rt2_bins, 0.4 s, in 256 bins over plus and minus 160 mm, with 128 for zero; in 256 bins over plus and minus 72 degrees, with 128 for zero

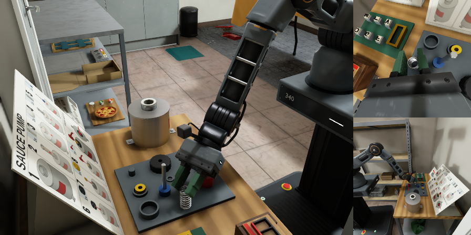R 659 103 74, 76 35 -54, 42 -91 0, 26. Camera 911 534 577, -40 -74 -54, -87 49 -2

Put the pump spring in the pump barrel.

0 128 128 136 128 128 128 202
